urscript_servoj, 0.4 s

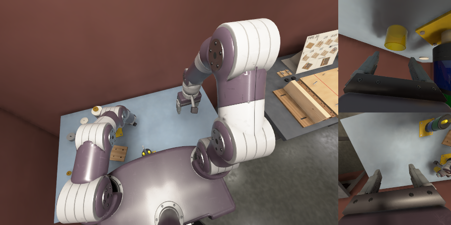R joints 5 -1 33 120 0 28 -5, 330 -215 392, 0 0 -100, 0 100 0, 76. L joints -14 85 31 45 60 -38 -22, 601 174 83, 66 38 -65, -50 86 0, 82. Torso joints 879. Base. Camera 6 -20 997, 47 -15 -87, -30 -95 0
servoj([0.0934, -0.0214, 0.5701, 2.0990, -0.0042, 0.4875, -0.0865]) # right
rq_move(50) # right
servoj([-0.2500, 1.4872, 0.5451, 0.7821, 1.0493, -0.6655, -0.3753]) # left
rq_move(34) # left
set_torso([0.879])
set_base([0.000, 0.000, 0.0000])

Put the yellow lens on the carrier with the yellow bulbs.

servoj([0.0934, -0.0205, 0.5699, 2.0981, -0.0043, 0.4882, -0.0863]) # right
servoj([-0.2583, 1.5554, 0.5064, 0.7412, 1.0717, -0.6625, -0.3949]) # left
set_base([0.000, 0.000, 0.0001])
